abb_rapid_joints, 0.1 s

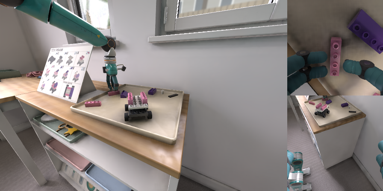R joints 17 68 44 118 128 -89 49, 364 -303 294, 22 82 -52, 97 -23 5, 126, tips 0 -75 146, 12 74 147, -12 74 147. L joints 85 95 -83 87 -79 66 -97, 477 513 33, 0 1 -100, -31 -95 0, 21, tips 0 19 129, 12 -19 131, -12 -18 130. Torso joints 406. Base. Head 38 22. Camera 172 57 211, 73 57 -37, 62 -79 0
T_ROB_R: MoveAbsJ [16.5,68.3,44.3,118.3,127.8,-88.6,48.8], vmax, fine, tool0;
T_ROB_R: g_MoveTo 126.1;
T_ROB_R: Set_thumb [0.0,-74.9,145.6];
T_ROB_R: Set_index [11.5,73.6,146.7];
T_ROB_R: Set_middle [-11.5,73.6,146.7];
T_ROB_L: MoveAbsJ [85.1,94.9,-82.7,87.2,-78.8,66.3,-97.5], vmax, fine, tool0;
T_ROB_L: g_MoveTo 20.6;
T_ROB_L: Set_thumb [0.0,19.5,129.2];
T_ROB_L: Set_index [11.5,-18.6,130.5];
T_ROB_L: Set_middle [-11.5,-17.8,130.1];
Set_torso [405.9];
Set_base [0.0,0.0,0.0];
Set_head [38.1,22.0];

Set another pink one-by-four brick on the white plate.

T_ROB_L: MoveAbsJ [84.2,94.2,-82.9,86.7,-79.1,65.1,-97.4], vmax, fine, tool0;
T_ROB_L: Set_thumb [0.0,19.7,129.3];
T_ROB_L: Set_index [11.5,-17.9,130.4];
T_ROB_L: Set_middle [-11.5,-17.9,130.0];
Set_base [-0.1,0.1,0.0];
